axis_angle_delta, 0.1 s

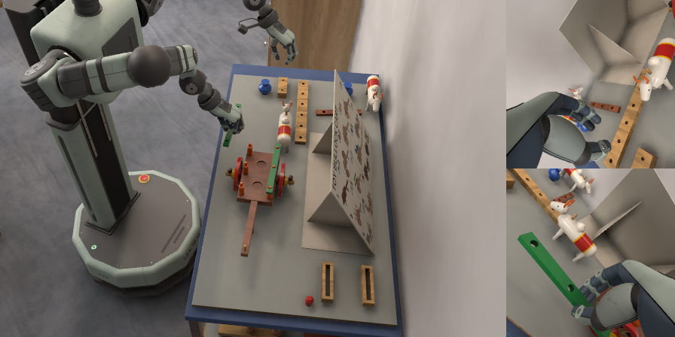R 420 51 117, 1 0 -100, 97 26 0, 12, tips 13 26 104, 19 51 105, 6 50 106, -8 35 49. L 466 333 184, 8 0 -100, -99 8 -8, 22, tips 12 -22 104, 20 -57 106, 5 -57 105, -8 -34 56. Base. Camera 859 -834 1171, -24 58 -78, 92 40 2

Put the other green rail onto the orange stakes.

right position: 2.0 -2.5 4.1; rotation: -0.53 0.85 -0.06 0.2; gripper: 0.0; thumb: 0.1 0.7 -0.1; index: 0.0 -0.2 -0.1; middle: 0.0 -0.4 -0.1; ring: 0.0 0.0 0.0
left position: 0.0 0.0 0.0; thumb: 0.0 0.1 0.0; index: 0.0 -0.1 0.0; middle: 0.0 0.0 0.0; ring: 0.0 0.0 0.0
base: 0.0 0.0 0.0
